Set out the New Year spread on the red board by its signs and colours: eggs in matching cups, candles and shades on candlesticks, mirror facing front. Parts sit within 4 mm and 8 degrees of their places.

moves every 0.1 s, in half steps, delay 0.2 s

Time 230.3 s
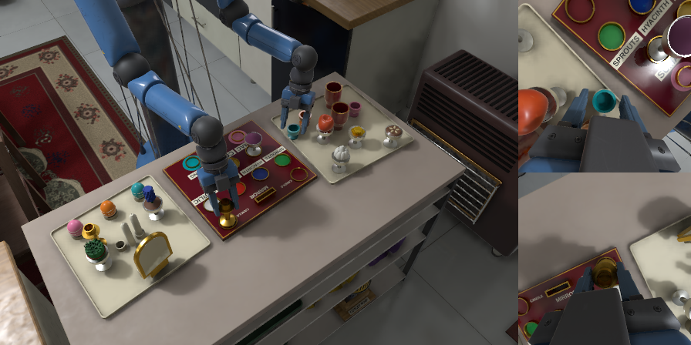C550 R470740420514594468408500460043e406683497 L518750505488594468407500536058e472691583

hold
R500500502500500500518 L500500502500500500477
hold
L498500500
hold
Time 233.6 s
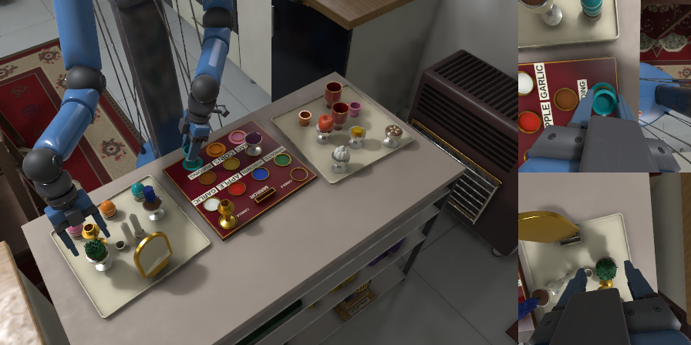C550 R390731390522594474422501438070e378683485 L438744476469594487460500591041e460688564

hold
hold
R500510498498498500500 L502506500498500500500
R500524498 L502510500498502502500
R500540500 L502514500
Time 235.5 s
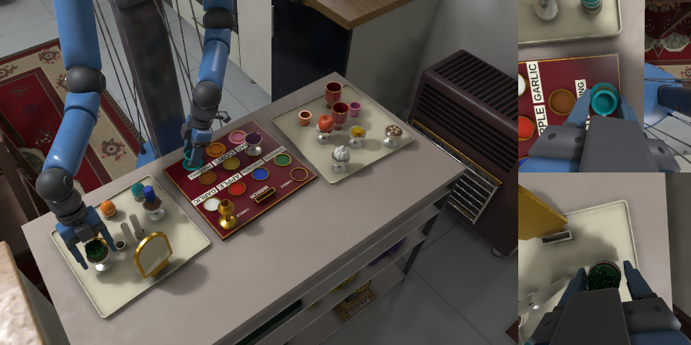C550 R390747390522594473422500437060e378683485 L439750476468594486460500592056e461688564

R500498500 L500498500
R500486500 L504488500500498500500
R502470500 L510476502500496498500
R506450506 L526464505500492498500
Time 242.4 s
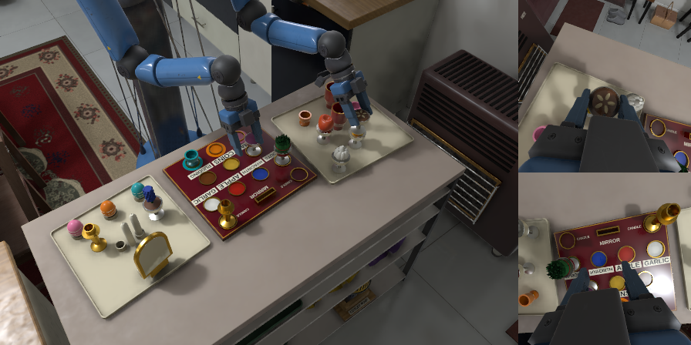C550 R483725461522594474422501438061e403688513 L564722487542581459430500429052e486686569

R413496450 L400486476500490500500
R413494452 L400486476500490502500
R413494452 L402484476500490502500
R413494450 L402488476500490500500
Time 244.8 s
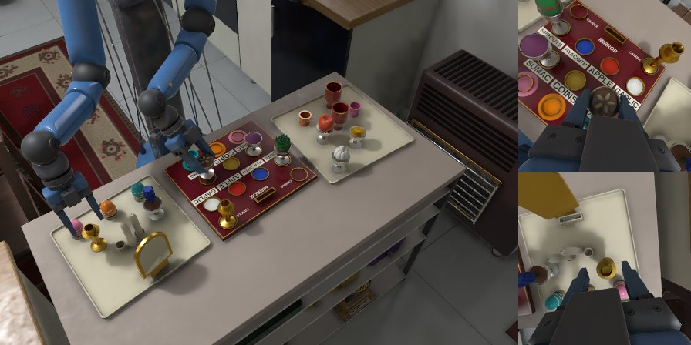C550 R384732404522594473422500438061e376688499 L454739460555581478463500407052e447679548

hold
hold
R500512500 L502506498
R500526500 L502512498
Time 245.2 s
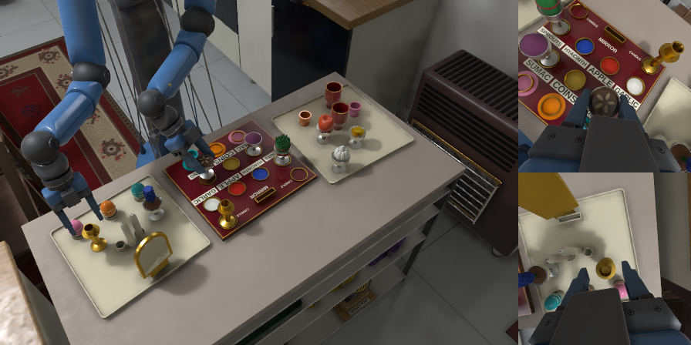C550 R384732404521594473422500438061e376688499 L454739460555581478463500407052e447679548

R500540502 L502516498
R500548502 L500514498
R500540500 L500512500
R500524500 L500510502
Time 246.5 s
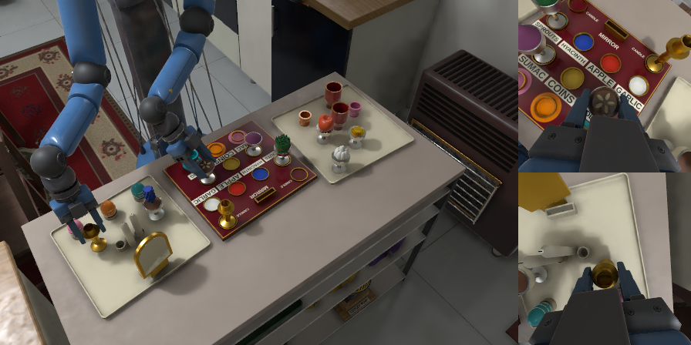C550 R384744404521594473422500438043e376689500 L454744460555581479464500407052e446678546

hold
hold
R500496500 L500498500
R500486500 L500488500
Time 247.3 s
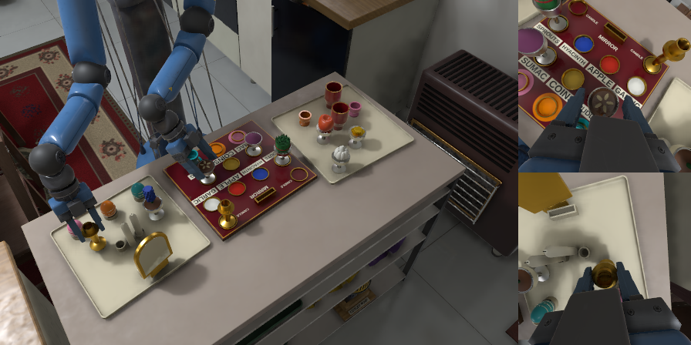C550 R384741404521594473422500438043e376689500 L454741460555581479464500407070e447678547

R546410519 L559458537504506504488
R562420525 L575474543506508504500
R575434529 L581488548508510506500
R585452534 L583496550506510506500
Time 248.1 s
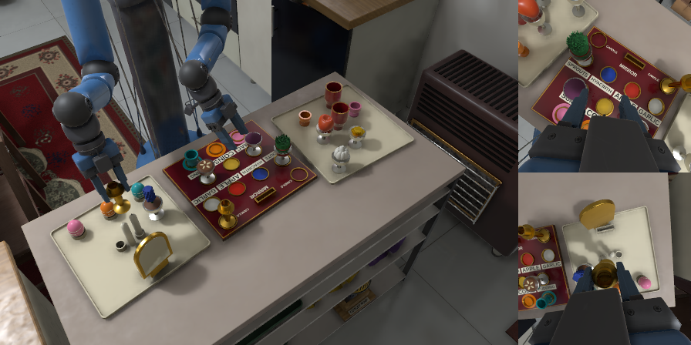C550 R408712415521594473422499438043e382689502 L480729475547586479454503411058e459688566

R599498540 L581498548506510506500
R597506540 L579498548506508504500
R595514538 L579498548506508504500
R595522540 L579498548506510506500
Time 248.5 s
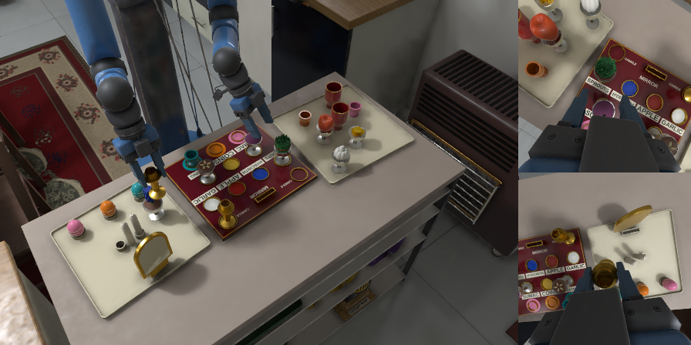C550 R430710424521594473422499438043e388689505 L497728486540589479447504415058e464691576

R595524540 L579500550504510506500
R595524538 L579502548504510506500
R595524538 L581502548506510506500
R593524540 L581500548506510504500
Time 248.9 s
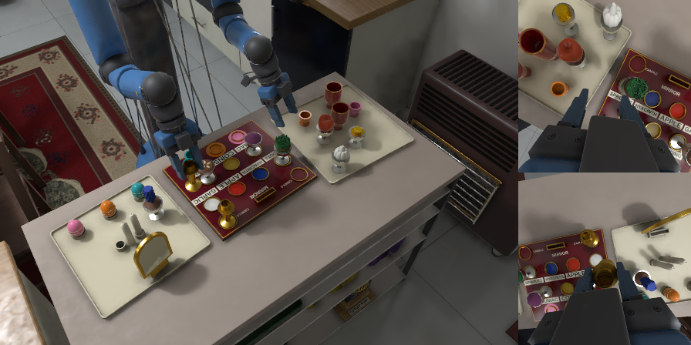C550 R452715433521594473422499438043e393689507 L515728497534592480441504420058e467692581

R593524540 L579502548504510504500
R593524540 L577502548504510506500
R595524538 L579500548504508506500
R595524538 L579502550504508506500
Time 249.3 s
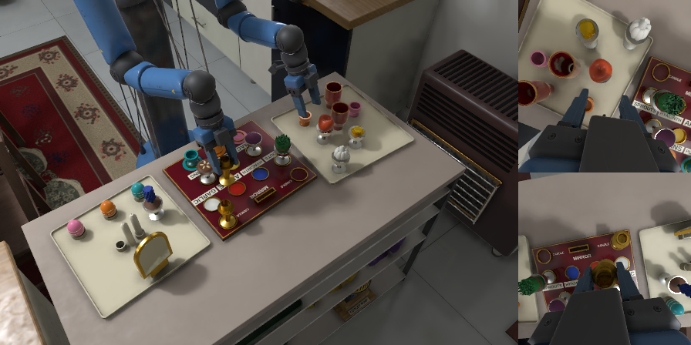C550 R473721442521594473422499438043e402687506 L533729508528594481434504425058e470691582

R595524540 L579502548504510506500
R593524540 L579502548504510506500
R593524538 L579502548504510506500
R591522536 L573504545504510504500
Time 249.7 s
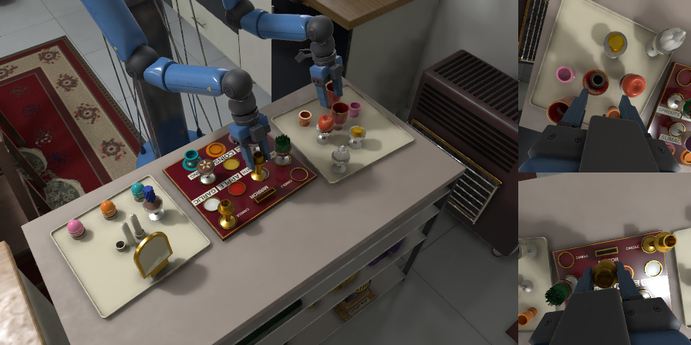C550 R494727450521594473422499438043e414683506 L551730518522596481429502430058e478690580

R585520536 L565508539502508504500
R565518527 L547512529502506504500
R546516519 L532512521502504502500
R526512511 L518508512
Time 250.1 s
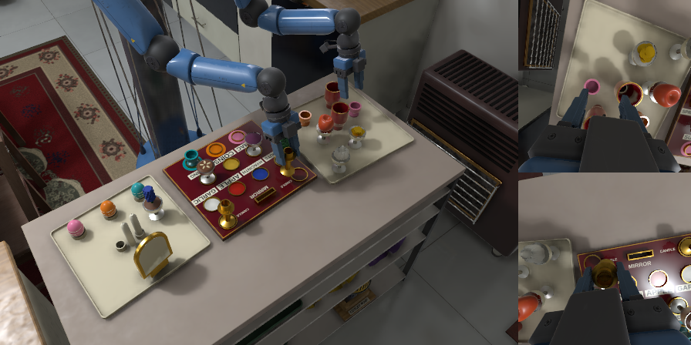C550 R515732459521594473422499438043e429674505 L567731528516597482423500436058e489687578

R512506504 L506504504
L500502502
hold
L500500500
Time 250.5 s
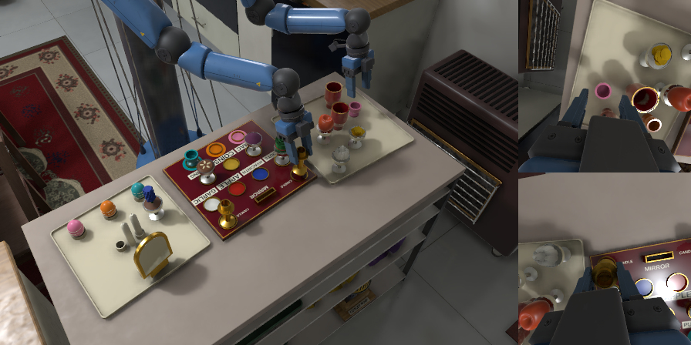C550 R522736462521594473422500438043e435669505 L572733531514597482422500437058e493686578

R500500500
L500500500500502500500
hold
hold
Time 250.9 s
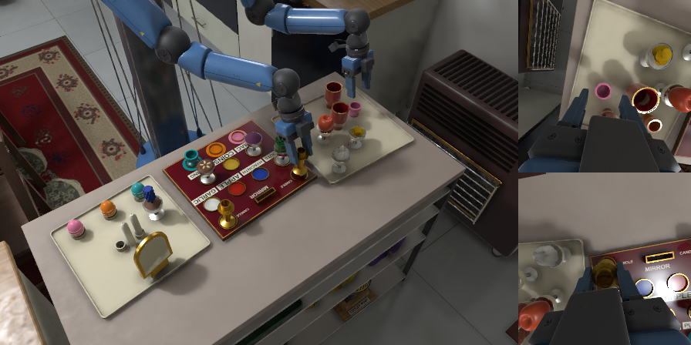C550 R522736462521594473422500438043e435669505 L572734531514597482422500437058e493686578

hold
hold
R498502500 L498510502
R498508500 L498526502
R498514500502500500500 L500544502
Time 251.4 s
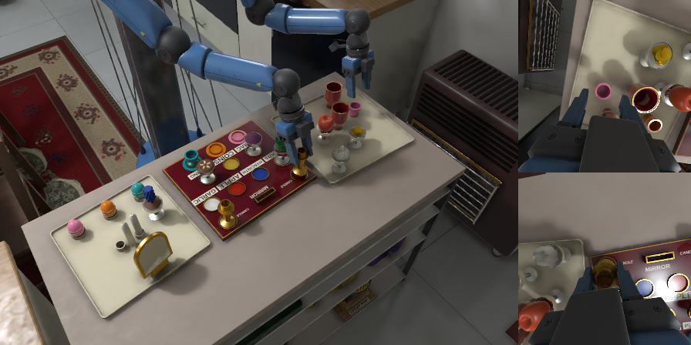C550 R522736462521594473422500438043e435669505 L572734531514597482422500438058e493686578

R498514500 L500556500500498500500
R500512502 L498558500
R500510502 L498550500
R500506500 L500536500
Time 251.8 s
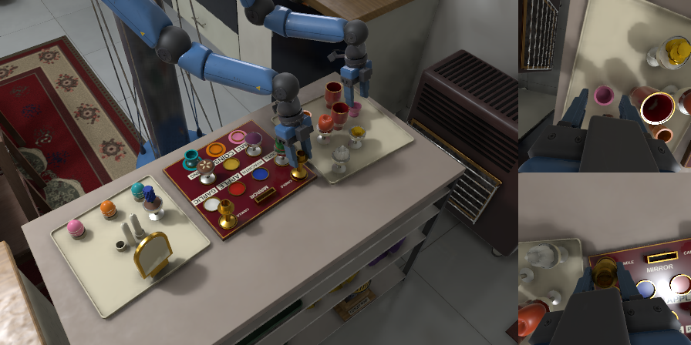C550 R521739462521594474422500438043e436668505 L572745532514597482422500437058e492686578

R498506500 L500522500
L500510502
R500500500
L498498500
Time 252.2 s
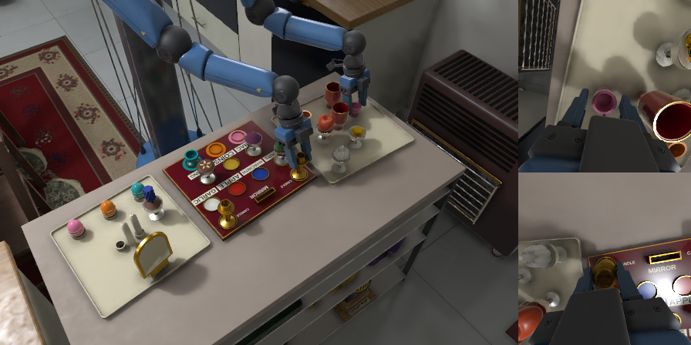C550 R522741462521594474422500438043e436668504 L572752532514597482422500437058e493686578

R500500502500500498518 L498498500500500500477
hold
hold
L500500500
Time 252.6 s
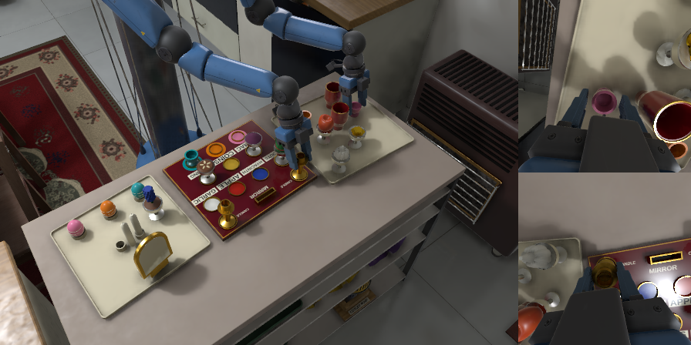C550 R522741462522594474422501438043e436668504 L572752532514597482422500437058e493686578

hold
R500498500
R500496500 L500498500
R500488500 L500488500
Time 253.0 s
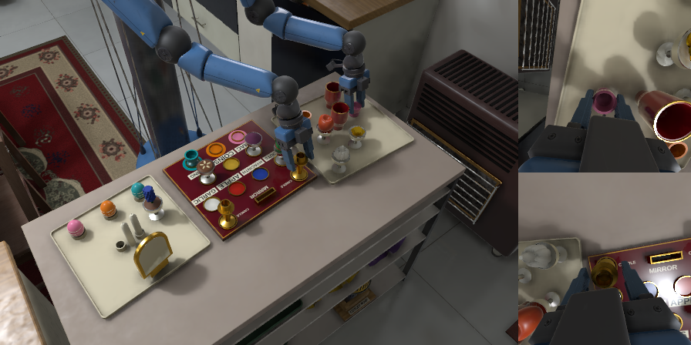C550 R522741462522594474422501438061e436668505 L572752532514597482422500437041e493686578

R498474500 L500472500
R490454498 L496448500
R476442494500502502509 L490428498
R446452483502504502500 L482412496502502500500
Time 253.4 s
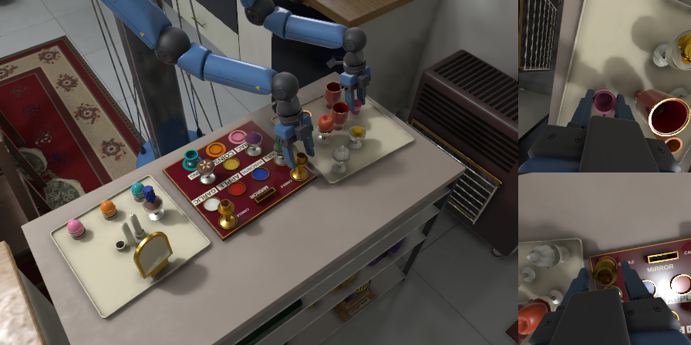C550 R521737462522594474422501438061e435669505 L572748532514597482422500437041e492686578

R420470474502506502500 L470410491
R405484470502506502500 L440440483500506502500
R403490470504506502500 L412476474500508502500
R401492470504508502500 L399494470500508500500
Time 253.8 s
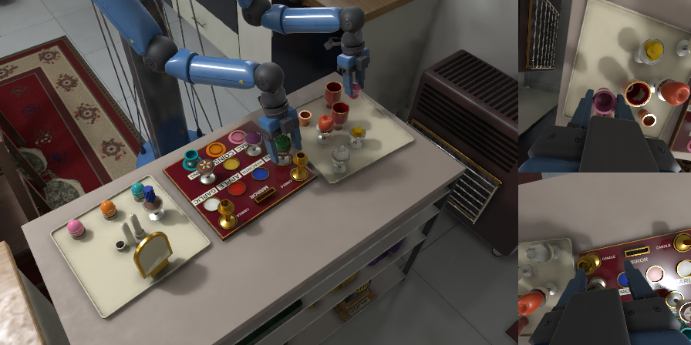C550 R508728458520594474420501440070e426676505 L567729530515597482421501438041e490687578

R401492468502508502500 L397500472500508500500
R403492470502506502500 L399504472500508502500
R405492470504506502500 L401510472500508502500
R405492468504508504500 L401516472498508500500
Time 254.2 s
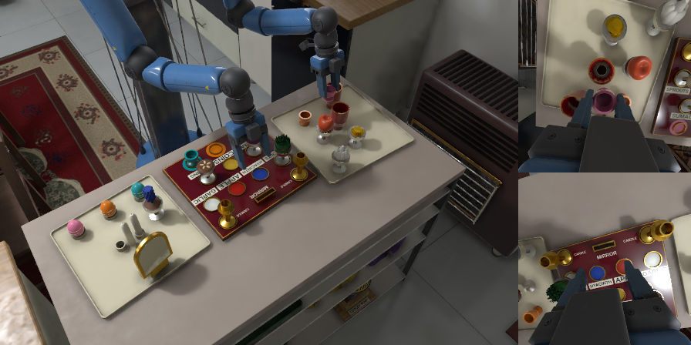C550 R486726451518595476417502445070e411684506 L544728524513597482418501443041e477690582

R403492470502508504500 L401520472498508500500
R403490470502508502500 L401522472500508502500
R403490470502508502500 L401522472500508502500
R405492470502508504500 L403520472500508502500
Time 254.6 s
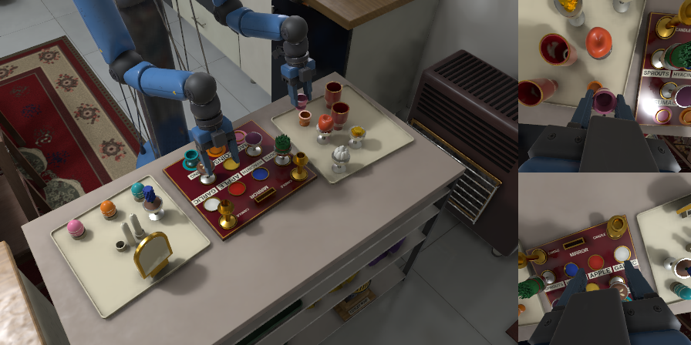C550 R465724444515596477414501449070e399688508 L522732517512597481415501448041e467692588

R405492470504506504500 L403520472500508502500
R405492470504506502500 L401522472498508500500
R405492470502508502500 L400522474498508500500
R407498470502508504500 L404522474500508502500
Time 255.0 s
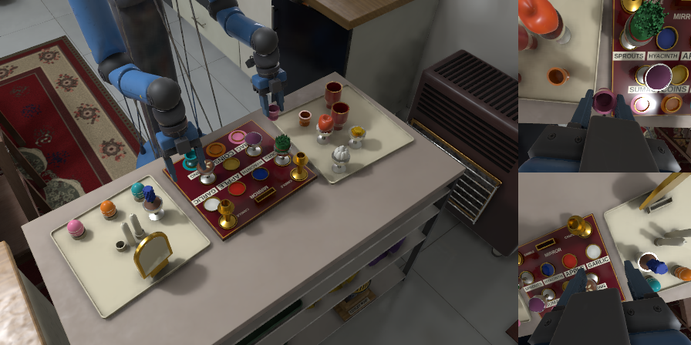C550 R443721437513597479411501454070e391690510 L500736511511598481412501453041e462693593

R417506472502506504500 L412520474500506502500
R436512479500506502500 L430520479500506502500
R456516487500504502500 L450518485
R476512494 L472514491
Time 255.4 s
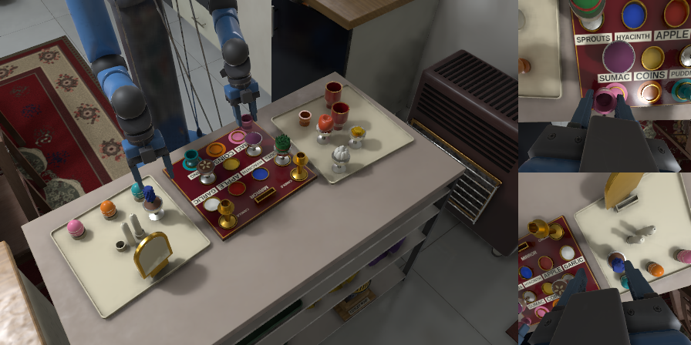C550 R424722430510597480409501458070e386691510 L480741505510597480409501458041e461693596

R490506496 L488508496
R496502498
R498502500 L498500500500502500500
hold
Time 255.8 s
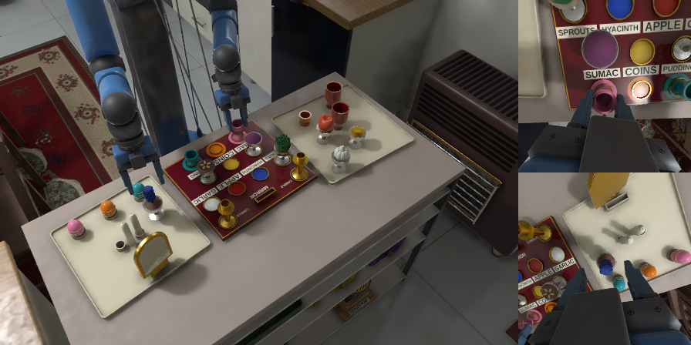C550 R419724429509597480409500459070e384691511 L474744503509598480409500459041e462693595

L500500500
R500498500
hold
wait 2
R500514500 L500504500
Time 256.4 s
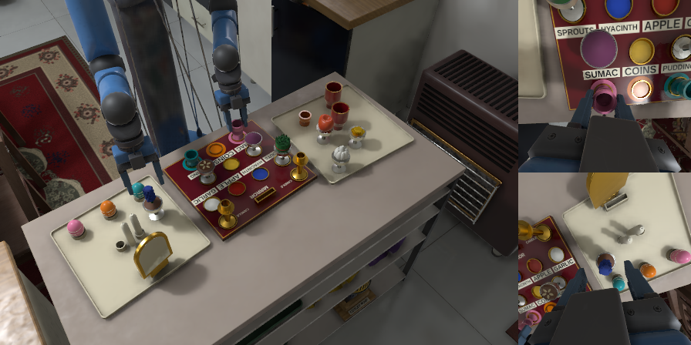C550 R419724429509597480409500460070e384691511 L474744503509598480408500460041e462693595

R500532500500502500500 L500510502498500500500
R500554502 L500516502
R500568502 L500516500
R500570502 L500514500
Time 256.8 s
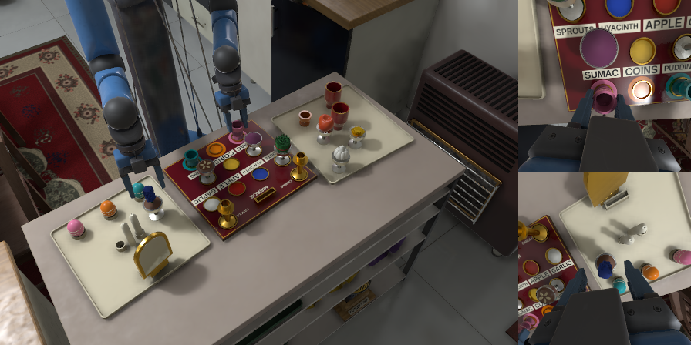C550 R419729429509597479408500460070e384691512 L474746503509597479408500460041e462693595

R500562500 L500512500
R500546500 L500510500
R500528500 L500508500
R500512500
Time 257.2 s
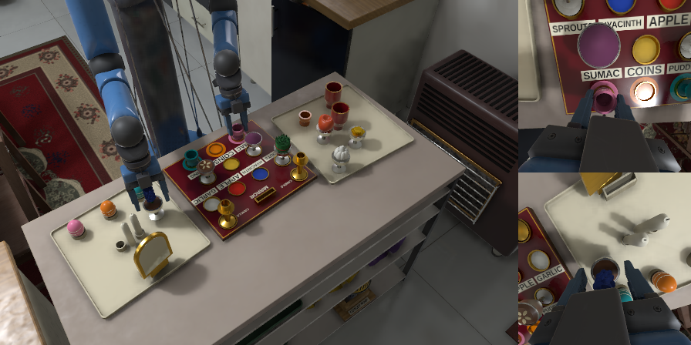C550 R419744429509598480408500460070e383692514 L474749503509597479408500460041e462693595

hold
hold
R500500500500500500477 L500502502500500500517
hold
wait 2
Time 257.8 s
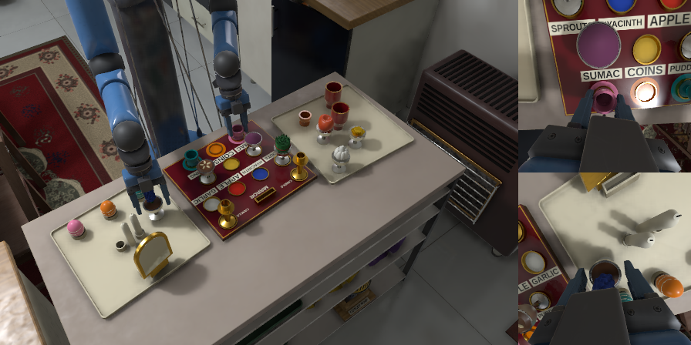C550 R419747429509597480408500460070e383692515 L474749503509597479408500460041e462693596

hold
hold
R500496500 L500496500
R500486500 L500490500
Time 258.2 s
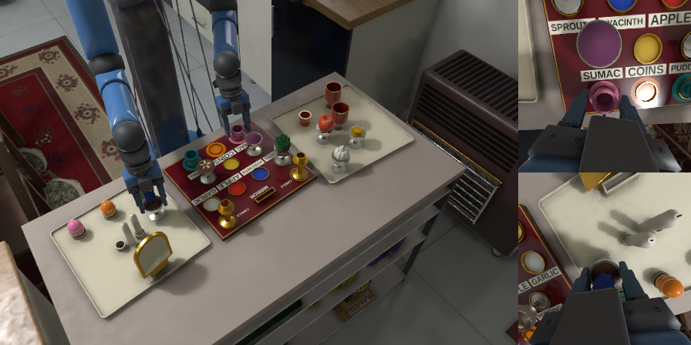C550 R419747429509597480408500460052e383692515 L474750504509597479408500460058e462693596

R502474502 L500482500
R510458506 L502470500
R524444510500498500500 L506462502
R550446521500494500500 L522456506
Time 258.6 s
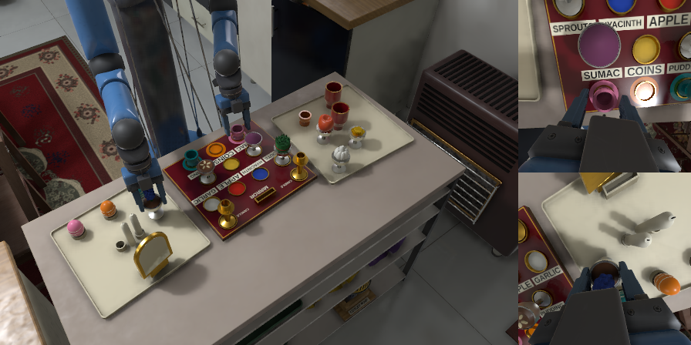C550 R419744429509597480408500460052e383692515 L474748504509597479408500460058e462693596

R573454533500492500500 L542456513498500498500
R585460538500492500500 L560468519496500498500
R587462540500490500500 L572480521496500498500
R587468540502490498500 L576492521496500498500
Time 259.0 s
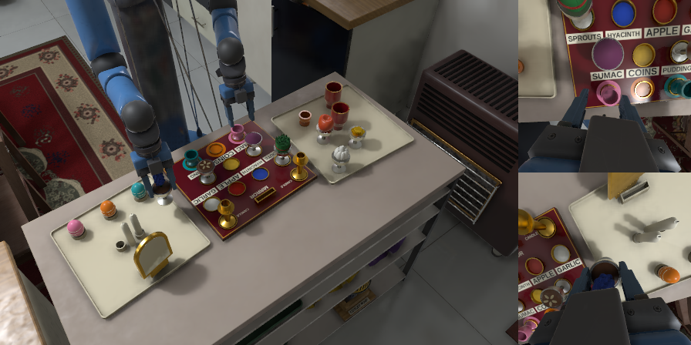C550 R427734433509597480409500458052e385691514 L478740504509597478408500460058e461693596

R587474540502490498500 L576502523496500498500
R589486540500490500500 L574508523496500496500
R591494540500492500500 L574510523496498496500
R591504542500492498500 L574510523496498498500
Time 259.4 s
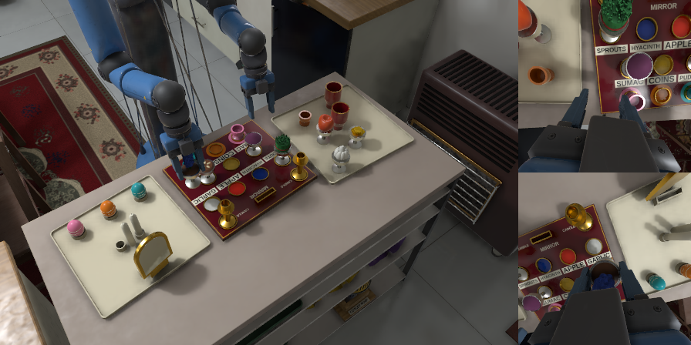C550 R446726442511597480413500452052e391690511 L493736509510596475408499460058e460692598

R589514542500490498500 L576508521496500498500
R587526540500490500500 L574508521496500498500
R583534538500490500500 L570510521496500496500
R579538536500492498500 L562510519496500496500
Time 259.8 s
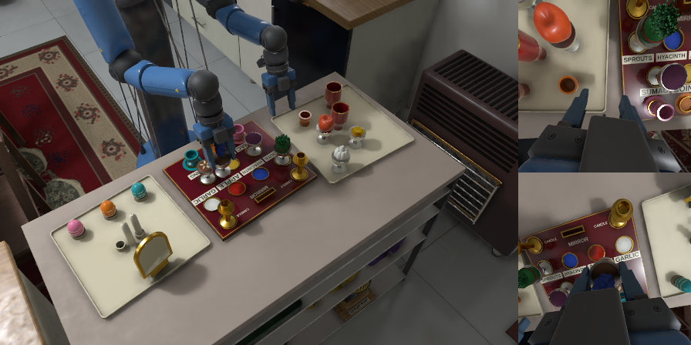C550 R469727452512597481417500445052e400688510 L512739515512595472408499460058e460692597

R571536531502494498500 L550510515
R556528525502494498500 L534512511
R538522517500494498500 L522510506498500498500
R520514510 L512506504
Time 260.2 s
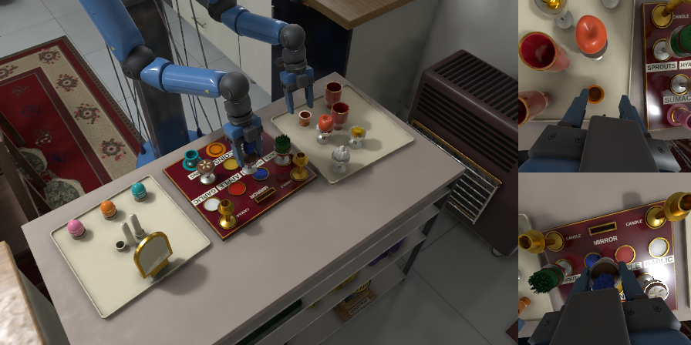C550 R487735460513598482420500440052e409685509 L526741520513594469408500460058e461693594

R510506504 L504504502
R504502502
L500500502
hold
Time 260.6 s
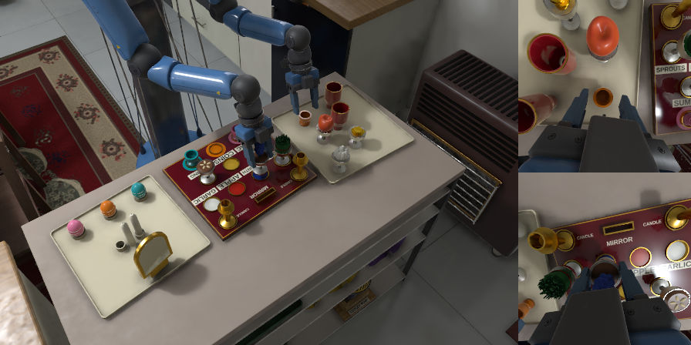C550 R493738463514597482422500438052e413684509 L529743521514594468408500460058e462693593

L500500500
L500500500
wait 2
R498508502 L500510500
R496518504 L500520500
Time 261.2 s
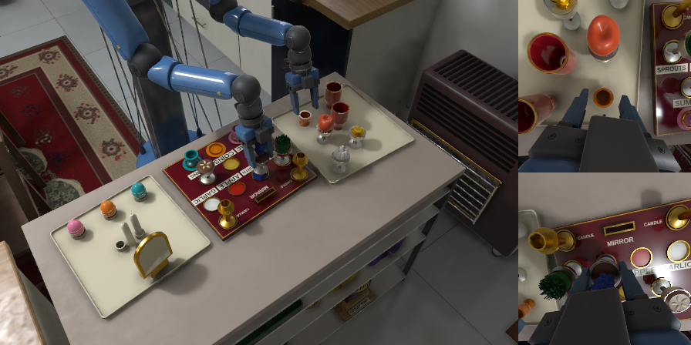C550 R493739463514597482422500438052e413684509 L529743521514594468408500460058e462693593

R498520504 L500530500
R500516500 L500536500
R500514500 L500528500
R500512500 L500518500
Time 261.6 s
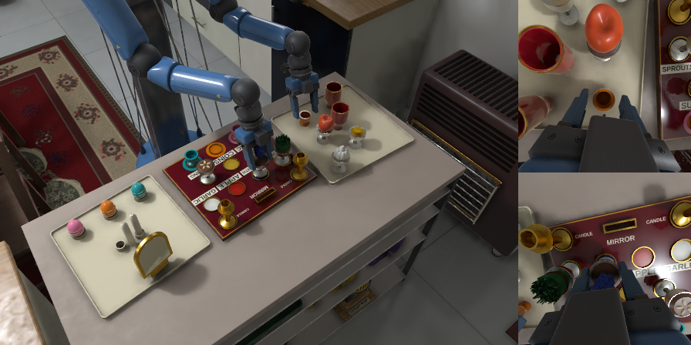C550 R492742463514597482422500438052e412684509 L529748521514594468408500460058e462693593

hold
R500500500
R498500500500498502518 L500500500500500502478
hold
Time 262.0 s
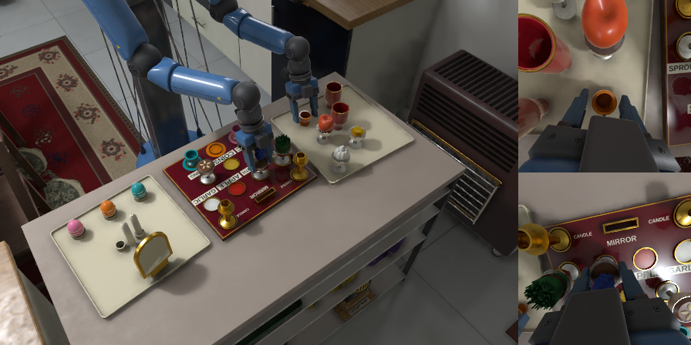C550 R492744463514597482422500438052e412684509 L530752521514594468408500460058e462693593

R500500500500500500500
hold
hold
hold
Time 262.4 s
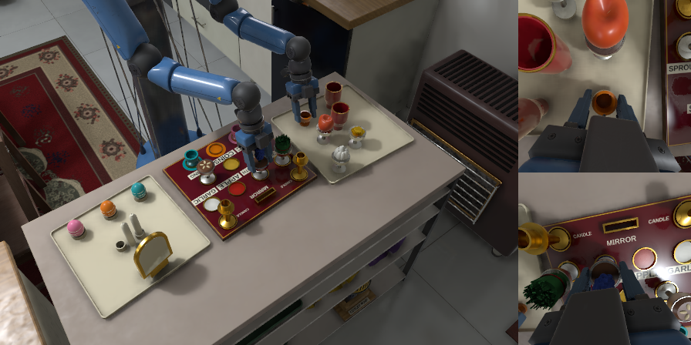C550 R492744463514597483422500437060e413684509 L530752521513594468408499460041e463693593

R500496500 L500498500
R500486500 L500490500500500500495
R500472500 L500482500
R496452500 L498472500
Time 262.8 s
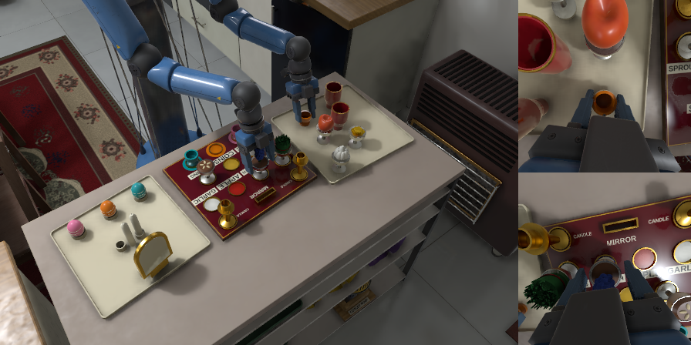C550 R492744463514597483422500437070e413684509 L530752521513594468408499460041e463693593

R492432500 L492462498
R482416496 L476456492500504500500
R468414489498500500488 L460458483500508500500
R440446481 L444466475500512500500
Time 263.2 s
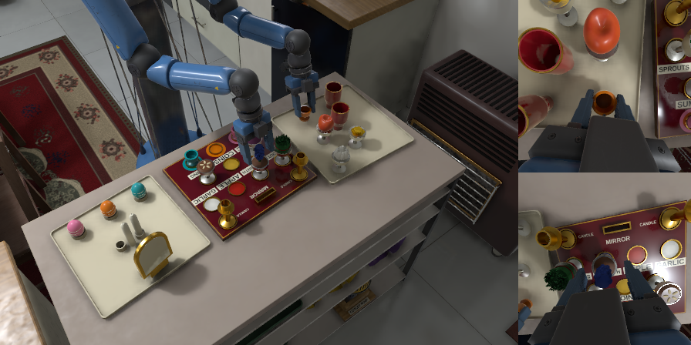C550 R491731463514597483422500437070e412684509 L528745520513594468408499460040e462693593

R415484472498500498500 L433476471500514500500
R403506468 L427480471500516500500
R401512468498502498500 L429482471500516500500
R401516470496502500500 L431484471500514500500
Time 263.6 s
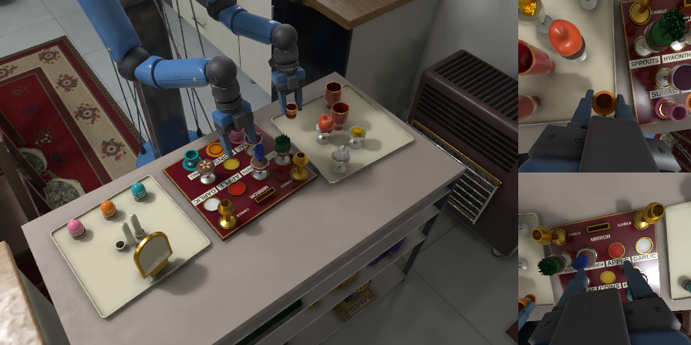C550 R476722458516597481422500437062e404687510 L515738514511594468405500469040e460693596

R403518470496500500500 L429484471500514502500
R405518470 L429482471500516502500
R403518470496500498500 L431484469500516500500
R403518470 L431486469500514500500
